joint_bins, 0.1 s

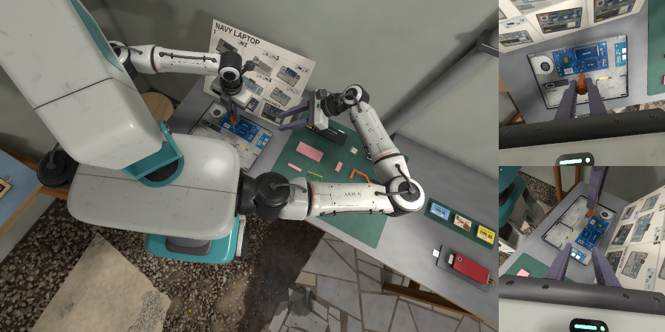R joints 78 86 -83 107 -48 73 -78, 376 -281 175, 0 71 -70, 100 0 -1, 44. L joints 95 -4 -92 83 95 -88 59, 396 -97 144, 0 0 -100, -46 -89 0, 20. Torso joints 383. Base. Camera -73 -191 940, 33 1 -95, 12 -99 3

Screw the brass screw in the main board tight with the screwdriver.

128 128 128 128 128 128 128 88 128 128 128 128 128 128 176 19 128 128 128 128
